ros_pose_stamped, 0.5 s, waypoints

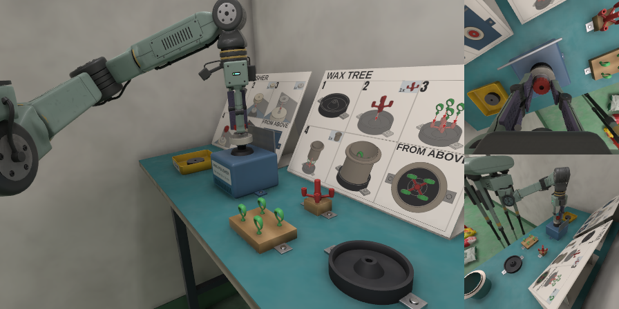R 721 6 166, 0 0 -100, -58 -81 0, 34. Camera 267 -550 305, 58 76 -29, 77 -62 -10
pose: {position: {x: 0.7211, y: 0.0059, z: 0.1657}, orientation: {x: -0.952, y: 0.305, z: 0.003, w: 0.000}}
gripper: {position: 0.0341}

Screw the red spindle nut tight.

pose: {position: {x: 0.7216, y: 0.0057, z: 0.1661}, orientation: {x: -0.988, y: 0.156, z: 0.002, w: 0.000}}
gripper: {position: 0.0356}
